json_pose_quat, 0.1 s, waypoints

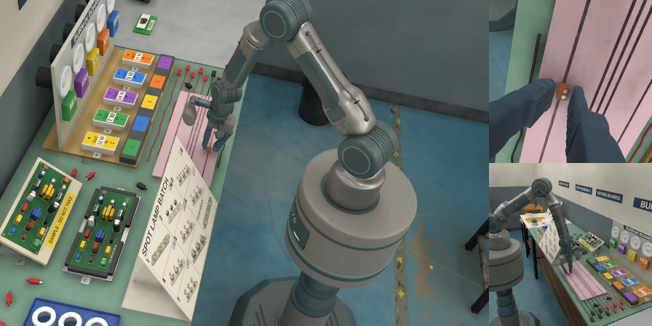R 360 -388 44, 13 -5 -99, 93 -35 14, 20. Base. Camera 771 1005 1523, -25 -64 -73, -96 22 15
{"arm": {"position": [0.360, -0.388, 0.044], "rotation": [0.057, 0.821, 0.566, 0.037], "gripper": 0.020}, "base": [0.000, 0.000, 0.000]}

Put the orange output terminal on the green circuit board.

{"arm": {"position": [0.359, -0.387, 0.028], "rotation": [0.058, 0.821, 0.566, 0.038]}, "base": [0.001, 0.001, 0.000]}
